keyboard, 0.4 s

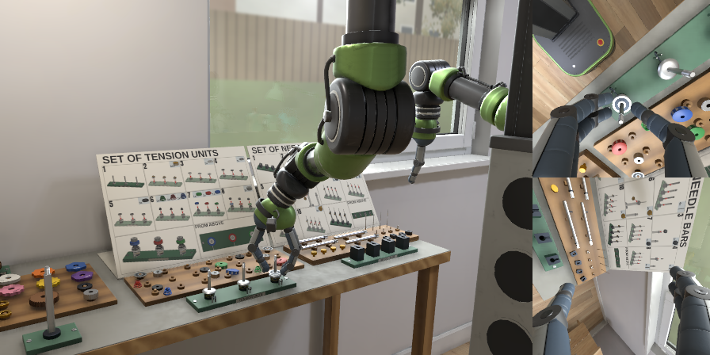R 358 167 1231, -28 72 64, -40 -69 60, 126, tips 0 -75 146, 12 74 147, -12 74 147. L 27 376 954, 3 100 -1, -98 3 20, 24, tips 0 22 146, 12 -20 146, -12 -20 147. Base. Camera 423, 0 19 98, 100 -2 0

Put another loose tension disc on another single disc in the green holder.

L> a1 r27 w1 x1 thumb 0 -1 0
